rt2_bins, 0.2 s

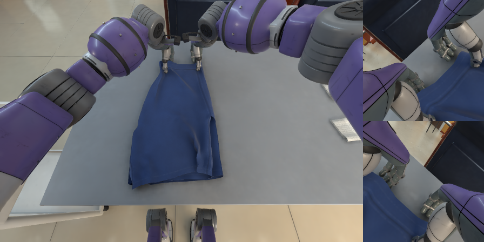R 704 -63 777, -8 -2 -100, 98 17 -9, 49, tips 15 14 124, 21 77 125, 4 78 125, -13 78 122. L 689 57 777, -9 2 -100, -97 21 9, 49, tips 15 -14 125, 21 -78 125, 4 -77 125, -13 -78 122. Base. Head 0 60. Camera 179 0 1191, 50 0 -87, 0 -100 0

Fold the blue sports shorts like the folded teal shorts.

0 125 127 128 128 128 128 146 128 129 128 128 127 128 128 126 128 128 126 128 126 129 128 128 128 126 147 128 127 128 128 130 128 128 130 128 128 130 128 128 128 128 128 128
